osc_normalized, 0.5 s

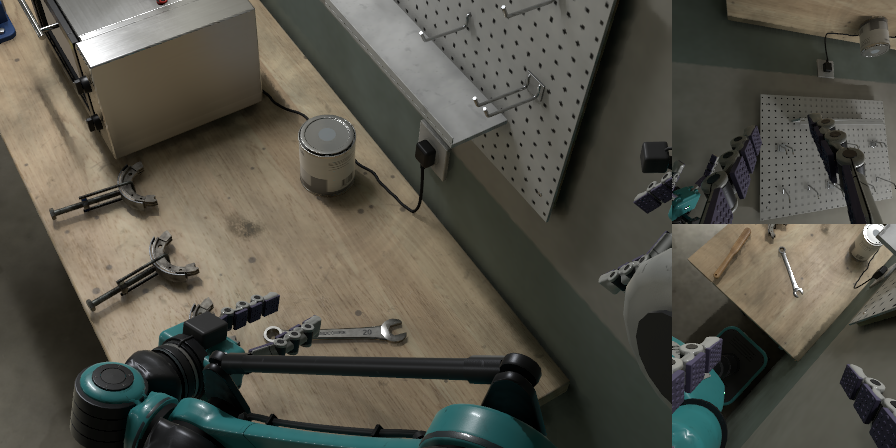R 299 -196 517, 37 22 -90, 52 -85 0, 116. L 441 168 454, 26 -86 -45, 91 37 -18, 52. Camera -60 392 1349, 52 -30 -80, -50 -87 0

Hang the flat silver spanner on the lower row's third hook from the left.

[0.000, 0.004, -0.001, 0.000, 0.000, 0.000, -1.00, 0.180, -0.277, -0.396, 0.527, -0.070, -0.235, 0.10]
